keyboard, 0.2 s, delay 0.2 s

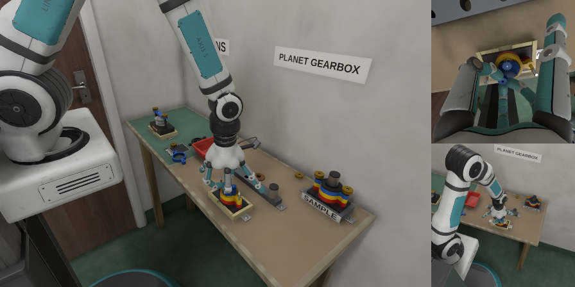R 17 451 526, 0 100 -1, -50 -1 -87, 10, tips 0 -13 132, 100 -32 140, 8 10 132, -8 11 132, -100 -32 140. Base. Camera 511, -1 50 86, 100 2 0

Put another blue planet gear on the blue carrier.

> d1 f4 x10
